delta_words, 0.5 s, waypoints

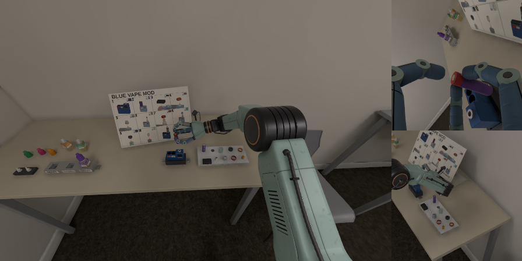R -101 506 505, -97 25 -5, 25 97 1, 25, tips 0 -26 133, 14 9 140, -16 9 140. Camera 1498, 0 69 73, 100 0 0

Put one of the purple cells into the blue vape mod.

R left 33 down 8 near 56 tipleft 8 close 3i498499500m503500499
